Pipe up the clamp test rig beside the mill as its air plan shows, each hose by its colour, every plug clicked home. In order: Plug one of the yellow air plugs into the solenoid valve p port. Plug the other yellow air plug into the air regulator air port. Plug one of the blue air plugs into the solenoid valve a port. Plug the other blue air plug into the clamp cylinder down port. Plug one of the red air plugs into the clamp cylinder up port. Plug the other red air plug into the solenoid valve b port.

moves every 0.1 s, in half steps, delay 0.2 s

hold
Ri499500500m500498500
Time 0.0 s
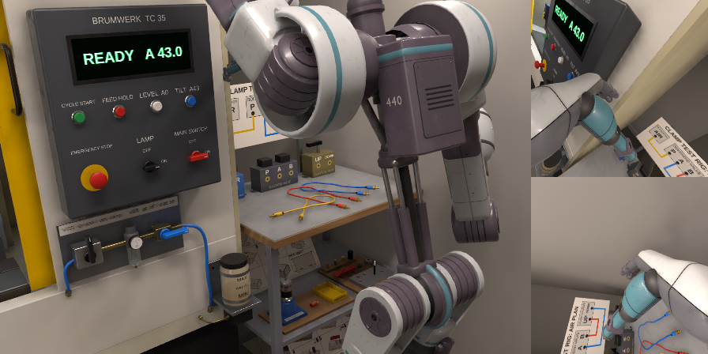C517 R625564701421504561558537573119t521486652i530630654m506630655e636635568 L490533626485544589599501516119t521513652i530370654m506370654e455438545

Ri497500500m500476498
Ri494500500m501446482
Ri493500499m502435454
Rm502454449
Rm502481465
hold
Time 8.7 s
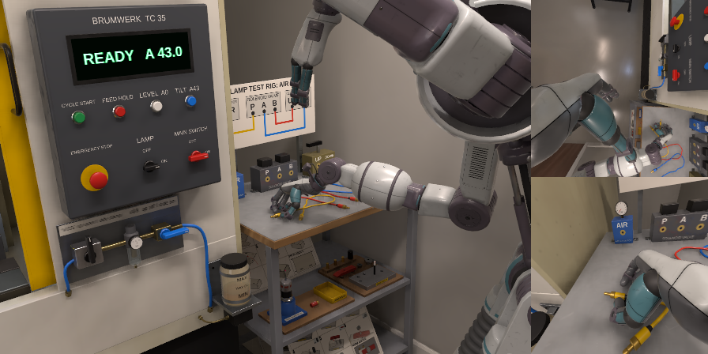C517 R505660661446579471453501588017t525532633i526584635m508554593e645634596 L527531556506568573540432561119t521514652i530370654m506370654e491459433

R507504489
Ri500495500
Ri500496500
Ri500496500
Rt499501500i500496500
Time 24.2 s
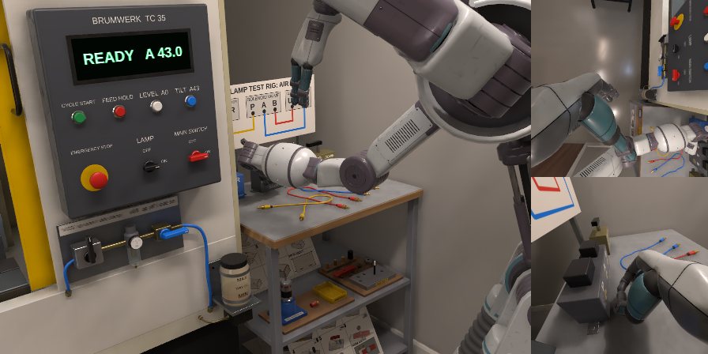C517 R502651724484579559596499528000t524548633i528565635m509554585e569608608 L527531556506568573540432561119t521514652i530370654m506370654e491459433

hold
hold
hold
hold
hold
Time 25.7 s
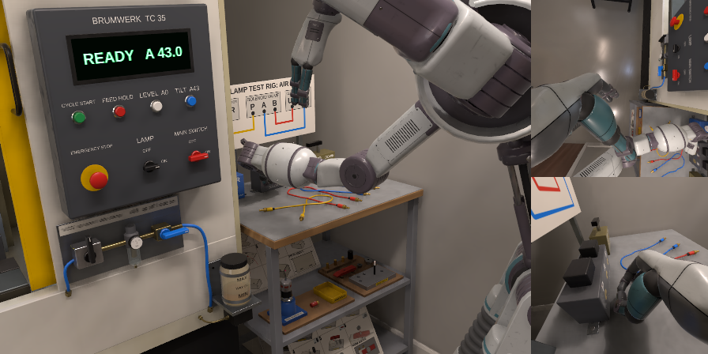C517 R502651724484579559596499528000t524548633i528565635m509554585e569608608 L527531556506568573540432561119t521514652i530370654m506370654e491459433

hold
hold
Rt500501499
hold
hold
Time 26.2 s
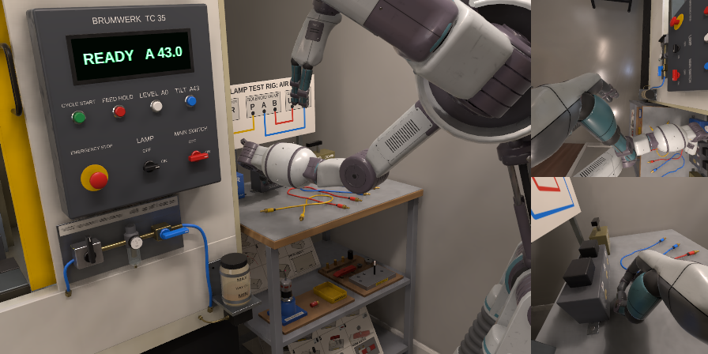C517 R502651724484579559596499528000t524548633i528565635m509554585e569608608 L527531556506568573540432561119t521514652i530370654m506370654e491459433

hold
hold
hold
hold
hold
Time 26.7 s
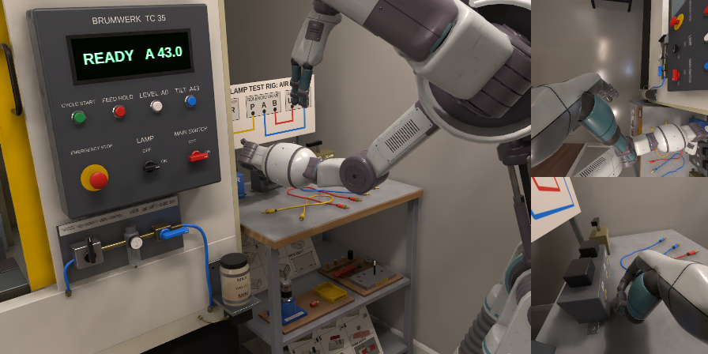C517 R502651724484579559596499528000t524548633i528565635m509554585e569608608 L527531556506568573540432561119t521514652i530370654m506370654e491459433

hold
hold
hold
hold
hold
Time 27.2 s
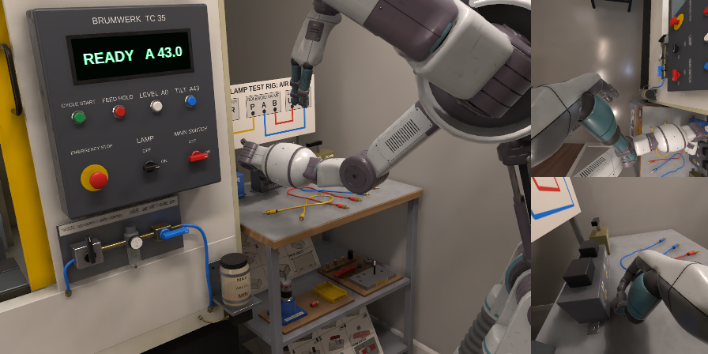C517 R502651724484579559596499528000t524548633i528565635m509554585e569608608 L527531556506568573540432561119t521514652i530370654m506370654e491459433

hold
hold
hold
hold
hold
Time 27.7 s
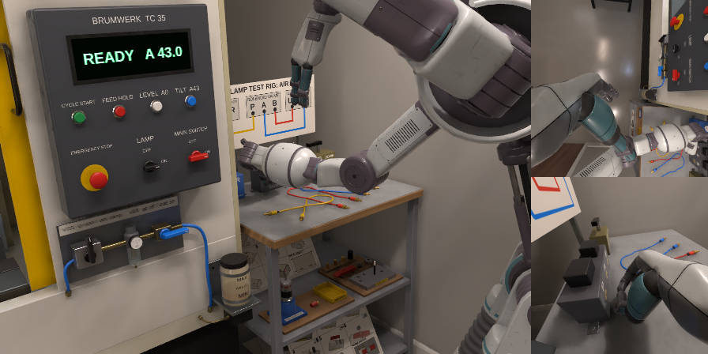C517 R502651724484579559596499528000t524548633i528565635m509554585e569608608 L527531556506568573540432561119t521514652i530370654m506370654e491459433

hold
hold
hold
hold
hold
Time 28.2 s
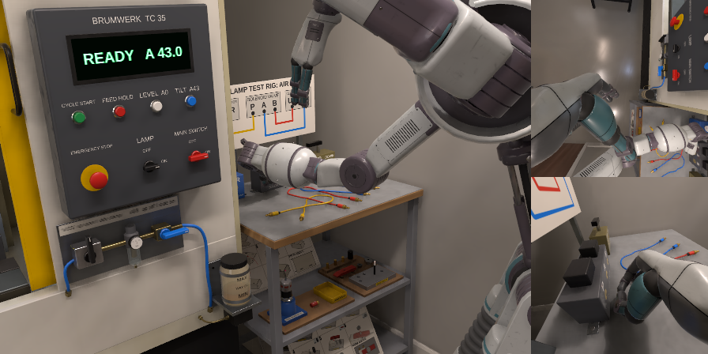C517 R502651724484579559596499528000t524548633i528565635m509554585e569608608 L527531556506568573540432561119t521514652i530370654m506370654e491459433

hold
hold
hold
hold
hold
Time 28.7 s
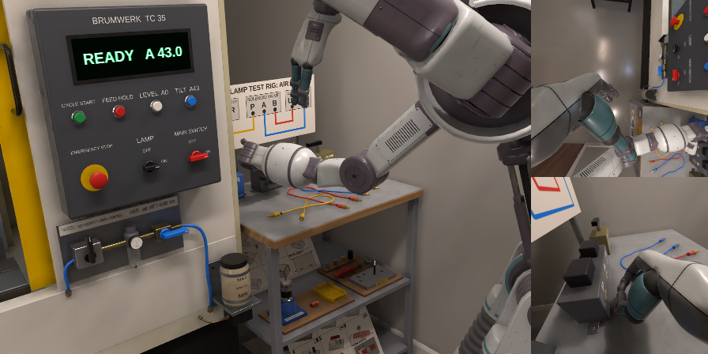C517 R502651724484579559596499528000t524548633i528565635m509554585e569608608 L527531556506568573540432561119t521514652i530370654m506370654e491459433

Rt501502500i501498500
hold
Ri500498499
hold
hold
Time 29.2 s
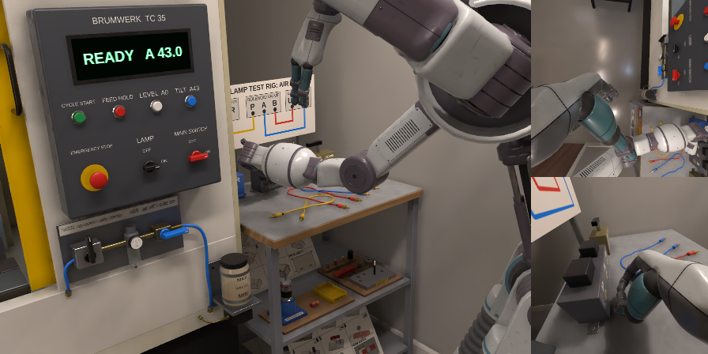C517 R502651724484579559596499528000t524548633i528565636m509554585e569608608 L527531556506568573540432561119t521514652i530370654m506370654e491459433

Rt500501499
hold
Ri500499499
hold
hold
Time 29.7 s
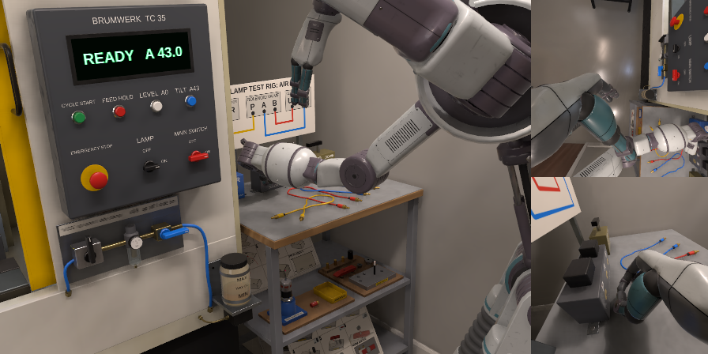C517 R502651724484579559596499528000t524548633i528565635m509554585e569608608 L527531556506568573540432561119t521514652i530370654m506370654e491459433

hold
hold
hold
hold
hold
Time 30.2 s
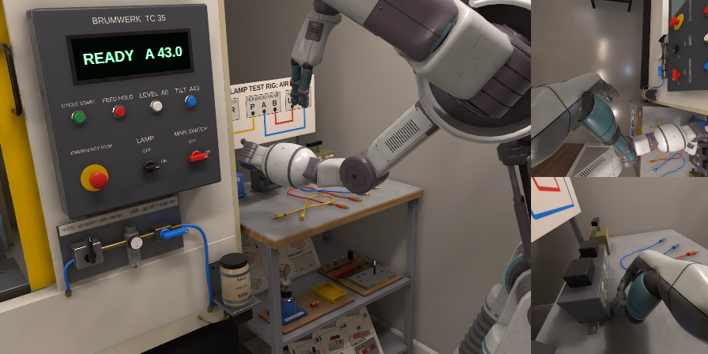C517 R502651724484579559596499528000t524548633i528565635m509554585e569608608 L527531556506568573540432561119t521514652i530370654m506370654e491459433

hold
hold
hold
hold
hold
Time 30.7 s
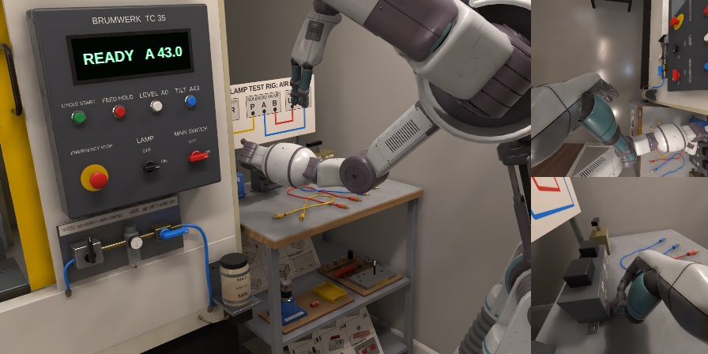C517 R502651724484579559596499528000t524548633i528565635m509554585e569608608 L527531556506568573540432561119t521514652i530370654m506370654e491459433

hold
hold
hold
hold
hold
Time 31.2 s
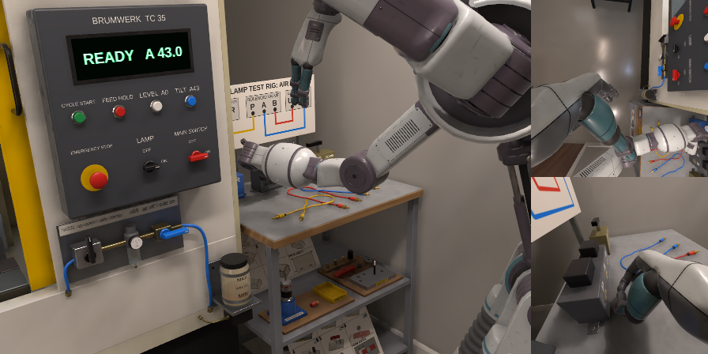C517 R502651724484579559596499528000t524548633i528565635m509554585e569608608 L527531556506568573540432561119t521514652i530370654m506370654e491459433

hold
hold
hold
hold
hold
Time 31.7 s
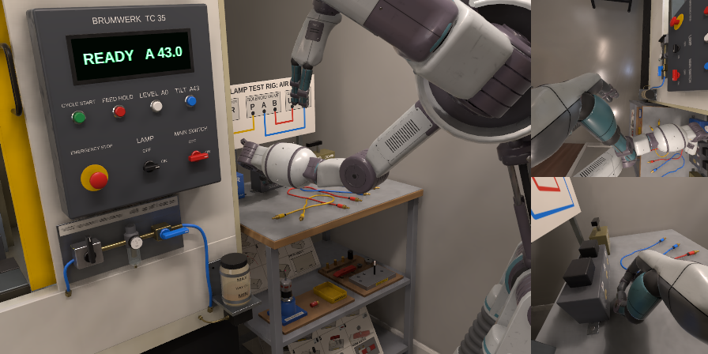C517 R502651724484579559596499528000t524548633i528565635m509554585e569608608 L527531556506568573540432561119t521514652i530370654m506370654e491459433

hold
hold
hold
hold
hold
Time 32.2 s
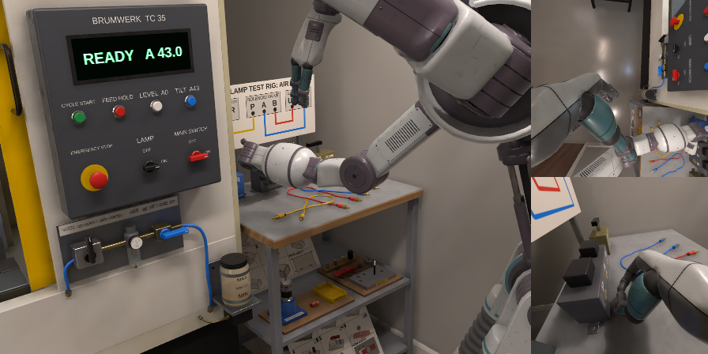C517 R502651724484579559596499528000t524548633i528565635m509554585e569608608 L527531556506568573540432561119t521514652i530370654m506370654e491459433

hold
Rt500502499i500498499
hold
hold
hold
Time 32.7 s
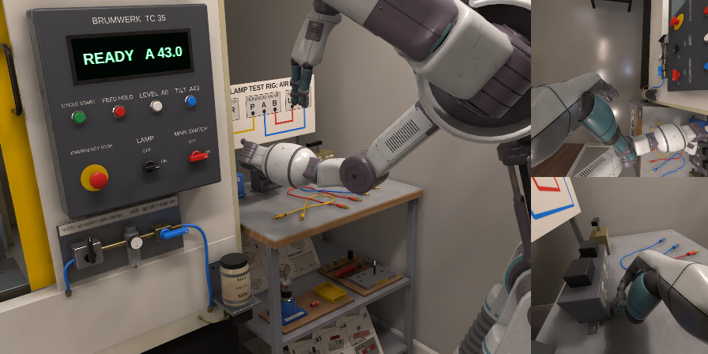C517 R502651724484579559596499528000t524548633i528565635m509554585e569608608 L527531556506568573540432561119t521514652i530370654m506370654e491459433

hold
hold
hold
hold
hold
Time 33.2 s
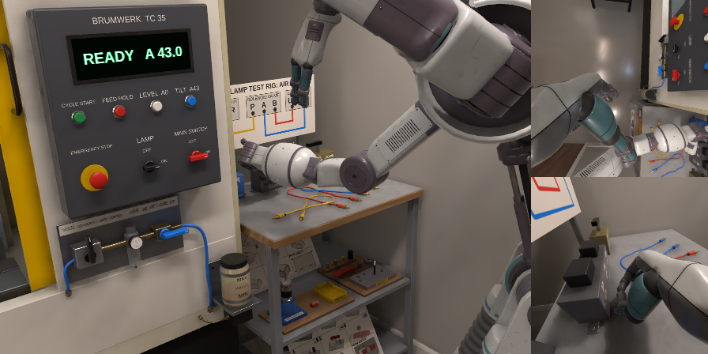C517 R502651724484579559596499528000t524548633i528565635m509554585e569608608 L527531556506568573540432561119t521514652i530370654m506370654e491459433

Ri500499499
hold
hold
Rt501501500
hold
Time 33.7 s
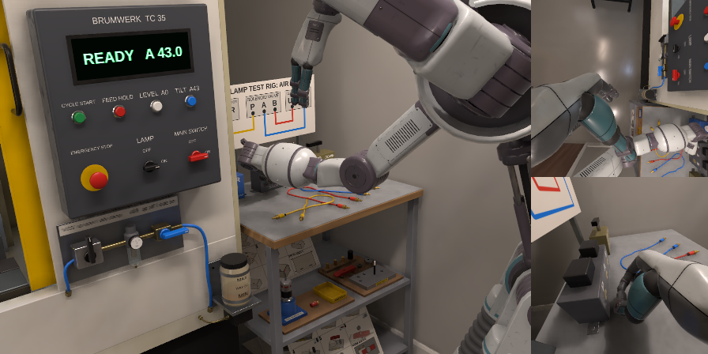C517 R502651724484579559596499528000t524548633i528565635m509554585e569608608 L527531556506568573540432561119t521514652i530370654m506370654e491459433

hold
R500492498500490500500
R501484496500480500500t500498500i500503500m500500502
R507480489500470500500t500490501i499512501m500499504
R508474483500464500500t500485502i498518501m500498505
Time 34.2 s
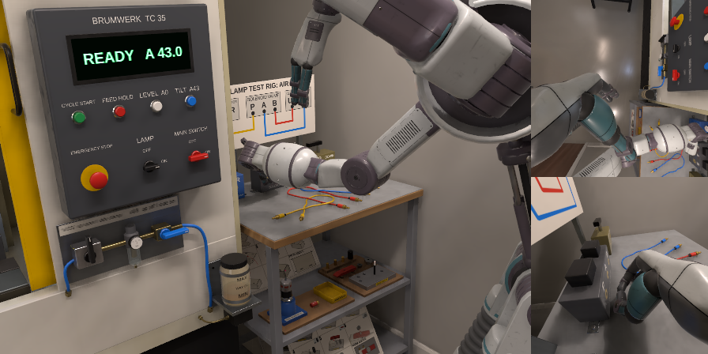C517 R502650723482579558595499532000t524548633i528565635m509554585e570608608 L526531556506568573540432561119t521514652i530370654m506370654e491459433

R511474474500460500500t500487502i498515500m500500506e578554482
R512476468500460502500t500492501e583552483
R511482460500458502500t500497499e584548481
R512486454500458502500e584544479
R516484450500460502500e586538481
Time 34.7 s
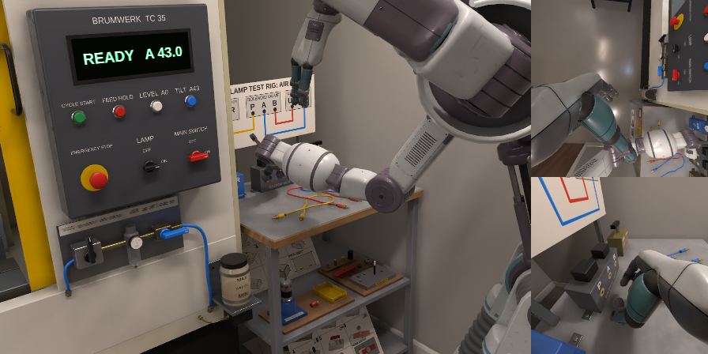C517 R503644717464580549580499560016t524532635i526584635m509554593e587621603 L527531556506568573540431561119t521514652i530370654m506370654e491459433

R517488445500460500500e587534485
R517492441500460500500e589530484
R518494437498460502500e589524486
R518496437498460502500e591520490
R518498435498458502500e592514496
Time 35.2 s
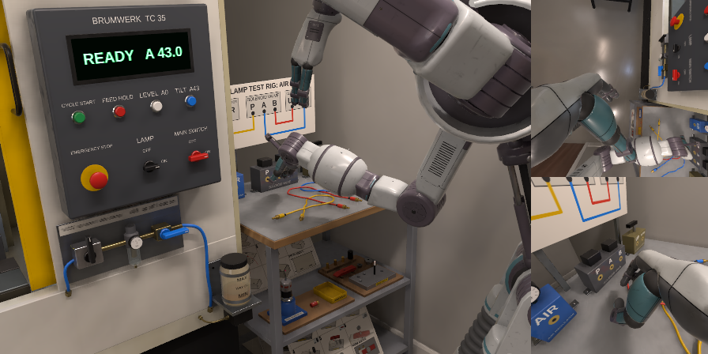C517 R506640702450580533553498585017t524532634i526585635m509554593e608631599 L527531556506568573540431561119t521514652i530370654m506370654e491460433

R518504433498458500500e593508498
R518502435498458502500e593502504
R518506437498460502500e592496508
R520512439498460500500
R517510441496458502500
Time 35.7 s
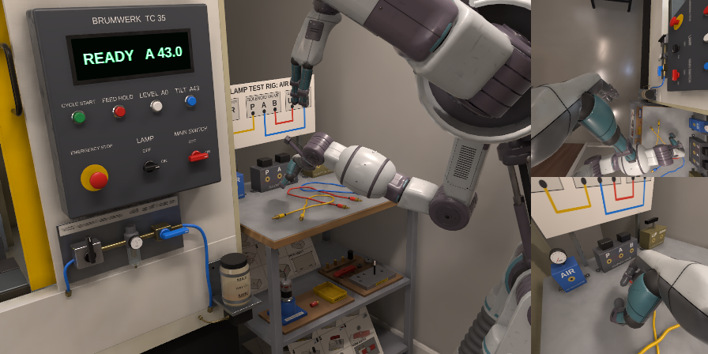C517 R510640684441579513520499598017t524532634i526585635m509554593e631634598 L527531556506568573540431561119t521514652i530370654m506370654e491459433

R515514446496458502500
R514518450498460500500
R512518454498460500500
R511522460496458501500
R510524468496458502500e566450560
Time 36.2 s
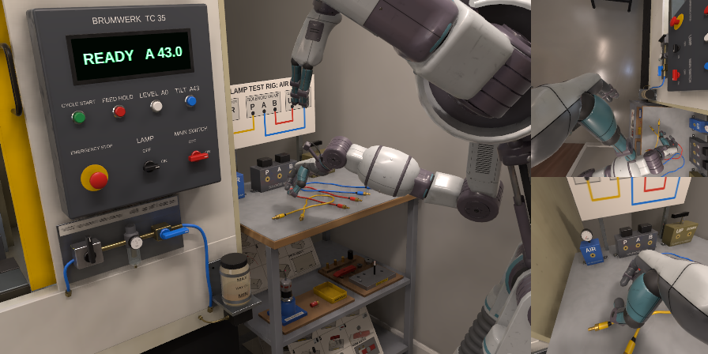C517 R514643669440580492485499599017t524532634i526585635m509554593e653630602 L527531556506568573540431561119t521514652i530370654m506370654e491460433

R507526477498460502500e557442569
R506528485498462500500e544440573
R505524493498468500500
R502520500496476501500
R500510502
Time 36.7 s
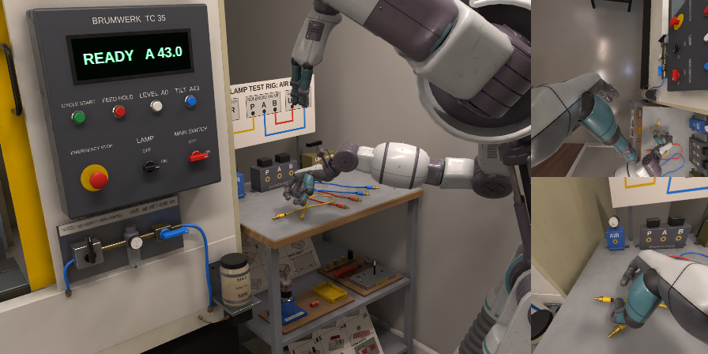C517 R516649660447580471451499587017t524532634i526585635m509554593e667618617 L527531556506568573540432561119t521514652i530370654m506370654e491459433

R501504504498496500500
hold
hold
R481510494
R464520487
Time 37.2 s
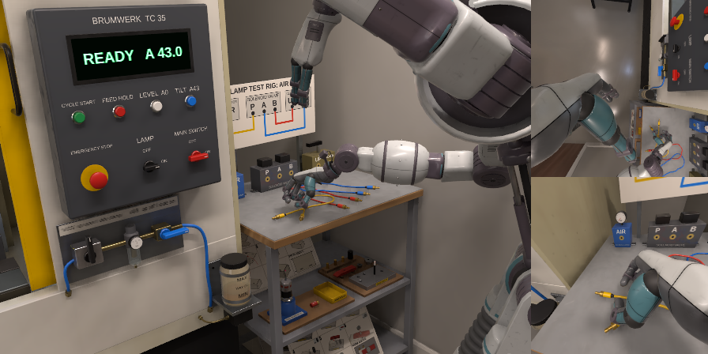C517 R517651660449579466444500583017t524532634i526585635m509554593e669612623 L527531556506568573540432561119t521514652i530370654m506370654e491460433

R455528482500498500500
R458530483
R468530488
R481526490
R491522495
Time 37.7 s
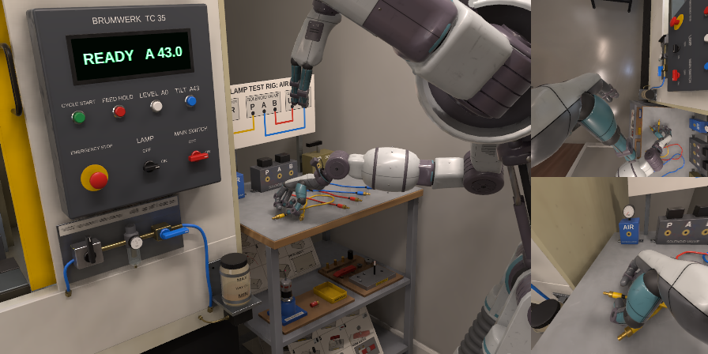C517 R508656656450579465444501583017t524532634i526585635m509554593e662617621 L526531556506568573540432561119t521514652i530370654m506370654e491459434

R498518498
hold
R500508500
R500508500t499500500
Rm499501500
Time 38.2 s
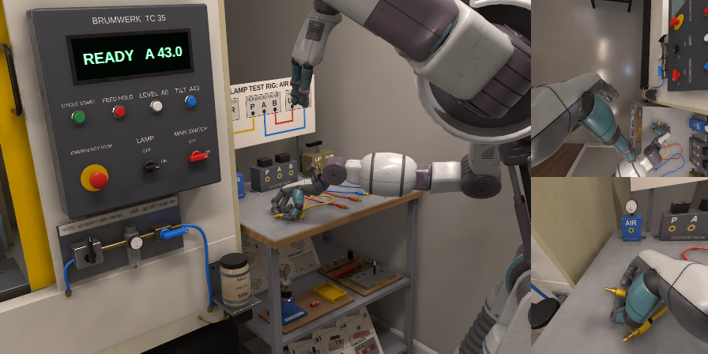C517 R506660656449579465444500583017t525532633i526584635m509554593e659619619 L527531555506568573540432561119t521514652i530370654m506370654e491459433

Ri500500501
Rt498500500
hold
Rt498501500
Rt499504500i500496500m501500500
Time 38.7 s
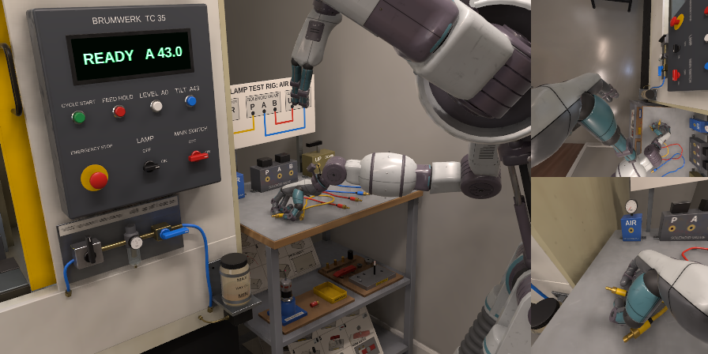C517 R506660656449579465444500583017t525532633i526584635m508555593e659619619 L527531555506568573540431561119t521514652i530370654m506370654e491460433

R502508502t499505500i500495500
hold
Ri500496500
Ri501496501
Rt499502501i501496501
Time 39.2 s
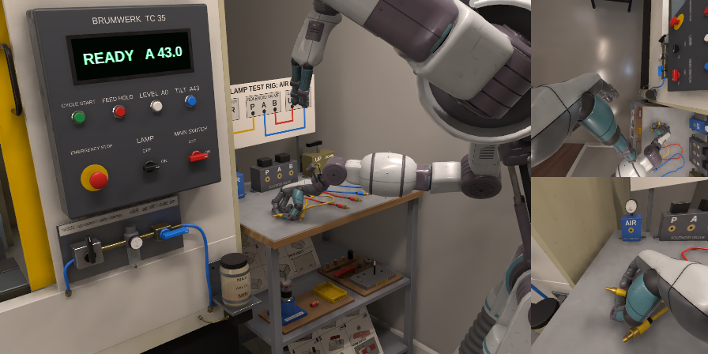C517 R506660656449579465444500583011t525536633i526579635m509555593e659619619 L527531555506568573540431561119t521514652i530370654m506370654e491460433

Rt498503500i500496500
Rt499503500i500495500
Rt498504500i500495500
Rt499504500i501496500
Rt499504500i500501500
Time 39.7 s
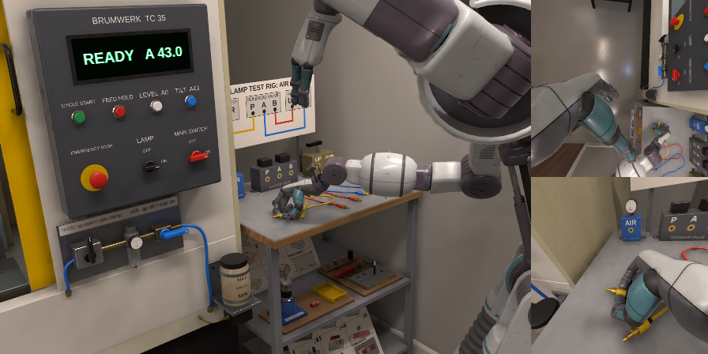C517 R506660656449579465444500583005t526539633i527572635m509555593e659619619 L527531555506568573540431561119t521514652i530370654m506370654e491460433

Rt499505498i501495498m500500499
Rt500512495i502488494m500500496
Rt501518491i504481489
Rt501519490i504481489m500500496
Rt501519491m500500496
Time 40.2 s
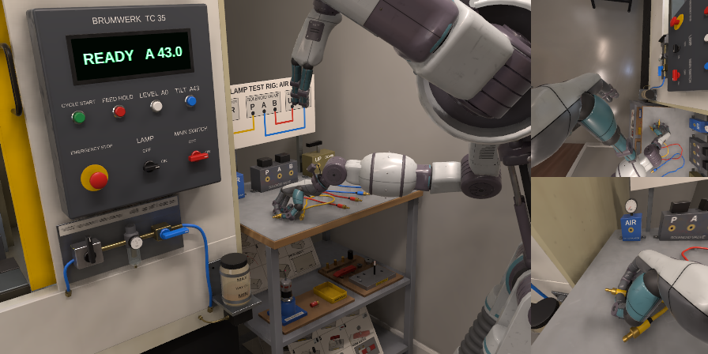C517 R506660656450579465444500583000t526542632i527569635m509555590e659619619 L527531556506568573540432561119t521514652i530370654m506370654e491460433

Rm500500496
Rm500500496
R500502502m500500496
R501488504500502500500
R501472508500506500500m500500496
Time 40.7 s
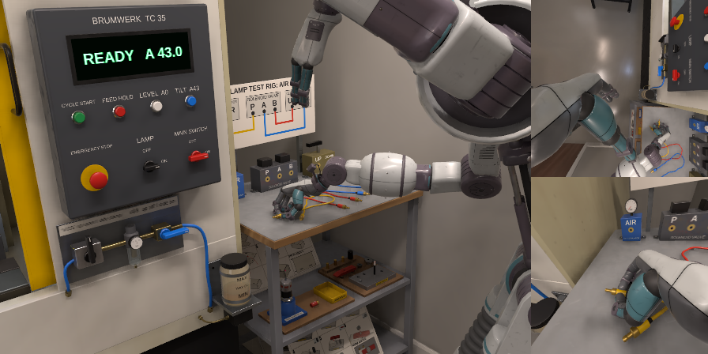C517 R506660656450579465444501583000t526542632i527569634m509555584e659619619 L527531555506568573540432561119t521514652i530370654m506370654e491460433

R502460514500520500500t502517491i503484491
R505462520500532500500t502513494i503488494m500500497
R505468526502540500500t502510496i502491496m500501497
R504472534502540500500t502512494i500489494m500501498
R503476538502540500500t502515492i499487492m500501500
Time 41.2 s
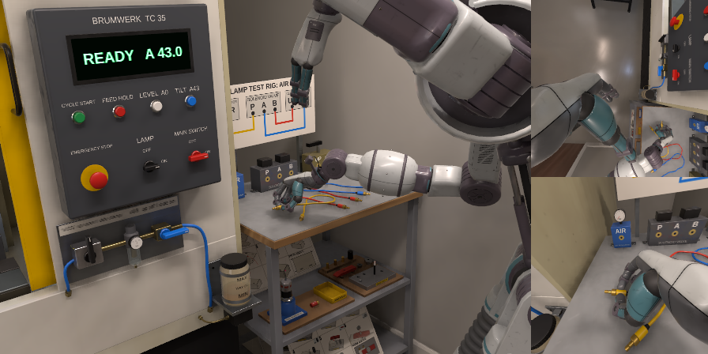C517 R507653660444579473458501591000t524542633i531569635m509555579e657623614 L527531556506568573540432561119t521514652i530370654m506370654e491460433

R504480544502540498500t503517491i502485491
R502484548502542498500t504519490i504484490m500500501
R503486552502542498500t504520489i504483489e439522462
R501490552502542500500
R502492558502542500500i504483490
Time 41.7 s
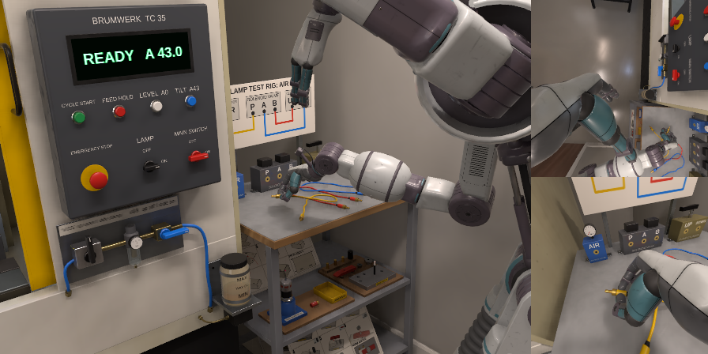C517 R507647672439579495492500600000t524542633i527569635m509556578e646632600 L527531556506568573540432561119t521514652i530370654m506370654e491459433

R502498558502542498500
R500498561502540498500
R500500561502540498500e424500492
R500502561502542498500e423496496
R498504559502542498500e419492498
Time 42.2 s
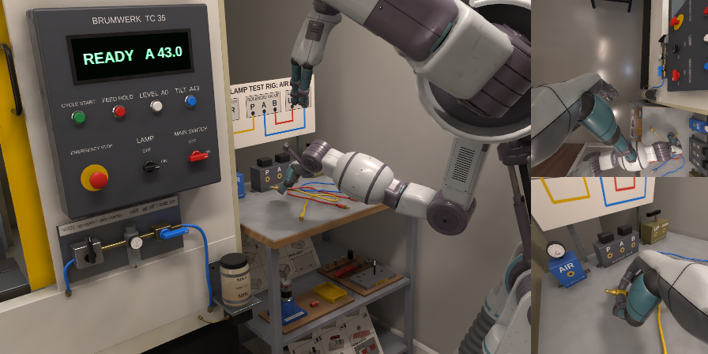C517 R508645688441579516527500596000t524542633i527569634m509556578e629635593 L527531556506568573540432561119t521514652i530370654m506370654e491459433

R496506559502542498500e417488501
R493508557502542498500e418482509
R491510554502542498500e431474531
R490510550502542498500e439468542
R492512549502542498500
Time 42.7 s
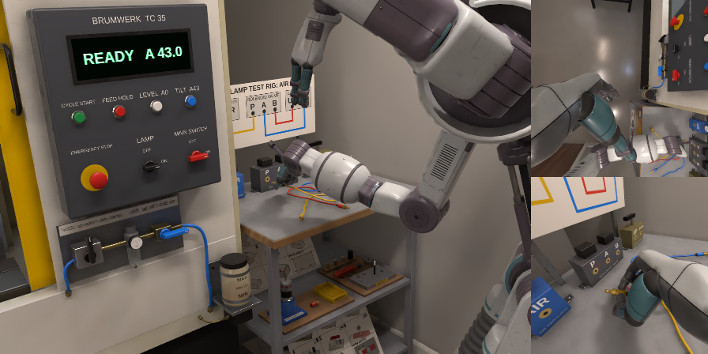C517 R508647703451579536559500581000t524542633i527569634m509556578e609633593 L527531556506568573540432561119t521514652i530370654m506370654e491459434

R488512544500540498500
R485514536500536498500
R485512528500528498500
R488512520500518498500
hold
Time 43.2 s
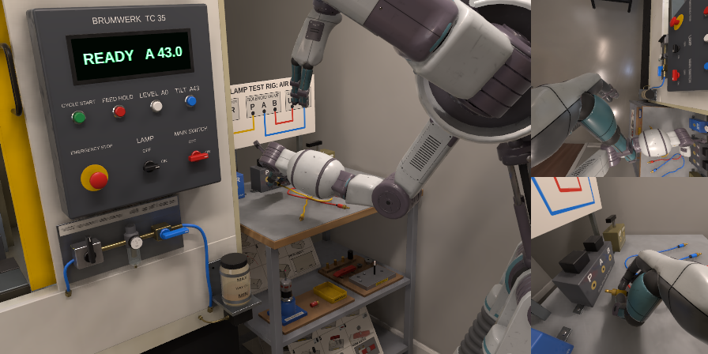C517 R505650715466579551583499556000t524542633i527569634m509556578e591624600 L527531556506568573540432561119t521514652i530370654m506370654e491459434

R499500504t504518491i503485492
Rt504514493i502489494m500500499
Rt503510496i501492497
Rt503509496i501493497
hold
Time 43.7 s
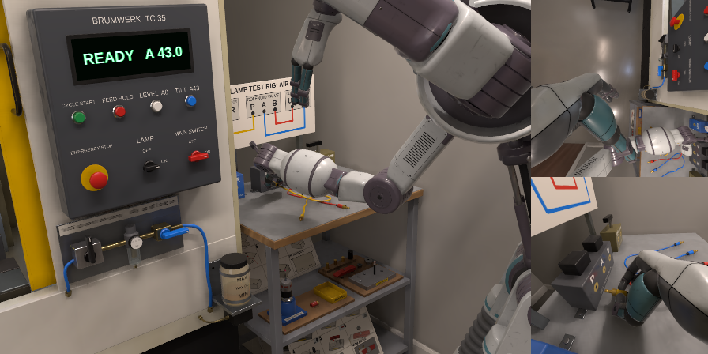C517 R504651717470580552586499552000t525542633i527569635m509556578e585621602 L527531556506568573540432561119t521514652i530370654m506370654e491459433

Rm500500501
hold
hold
hold
hold
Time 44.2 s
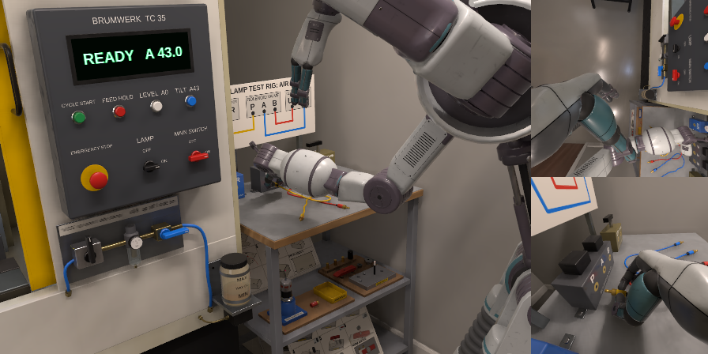C517 R504651717470580552585499552000t525542633i527569636m509556578e585621602 L527531556506568573540432561119t521514652i530370654m506370654e491459433

R499500508
R498500514
R497498521
R494498519
R496498513
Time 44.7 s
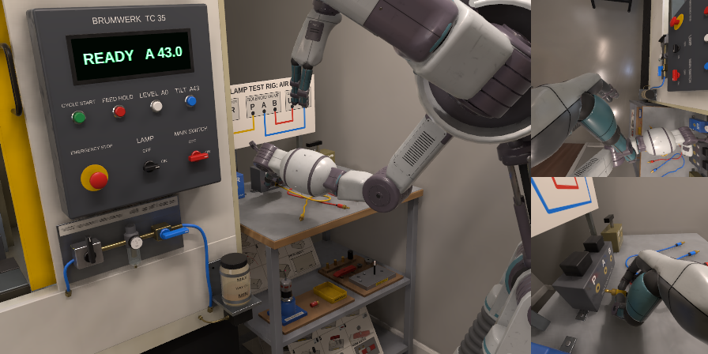C517 R504651719470580552586499552000t525542633i527569636m509556578e585620603 L527531556506568573540432561119t521514652i530370654m506370654e491459433

hold
hold
hold
hold
R498502502
R495502507
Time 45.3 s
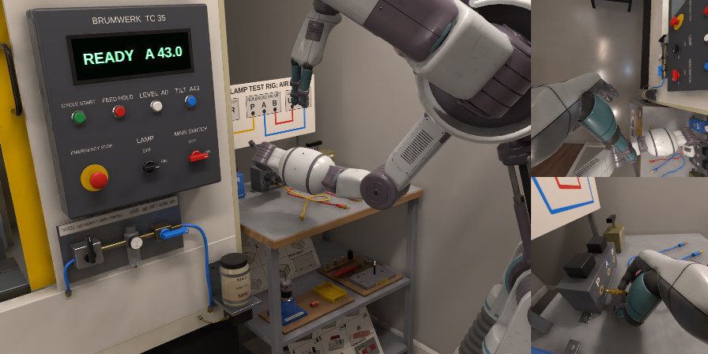C517 R503651721470580552585499552000t525542633i527569636m509556578e583619604 L527531556506568573540432561119t521514652i530370654m506370654e491459433

R495500509
R495498507
R497500504
R495498505
R495498507
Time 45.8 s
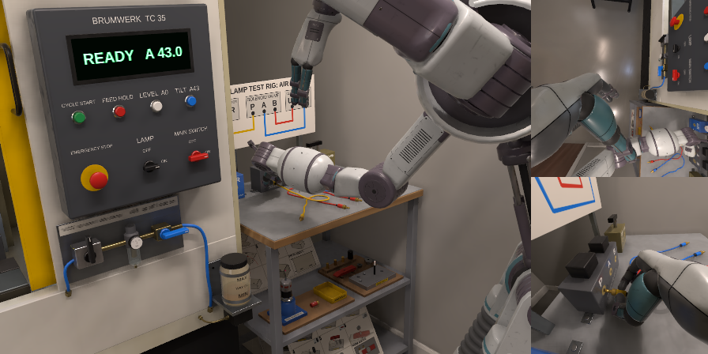C517 R502651723470580552586499552000t525542633i527569636m509556578e582618605 L527531556506568573540432561119t521514652i530370654m506370654e491459433

R495498507
R499496504
R497494506t502510496i502491495
R493496511t502512495i502489494
R492498513t503514493i503487492
